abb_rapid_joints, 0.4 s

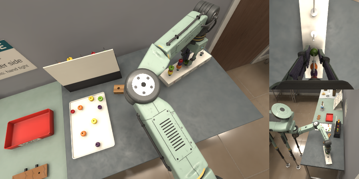R joints -19 109 90 84 -109 -92 12, 740 -235 932, 0 0 -100, -97 -23 0, 25. Torso joints 617. Base. Camera 382 125 1486, 48 -8 -88, -34 -94 -10
MoveAbsJ [-19.0,109.3,90.2,83.9,-109.4,-91.8,11.6], vmax, fine, tool0;
g_MoveTo 25.4;
Set_torso [617.0];
Set_base [0.0,0.0,0.0];

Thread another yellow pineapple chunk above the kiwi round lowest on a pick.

MoveAbsJ [-19.0,109.6,89.9,83.6,-109.6,-92.2,11.7], vmax, fine, tool0;
g_MoveTo 34.2;
Set_base [-0.1,0.1,0.0];
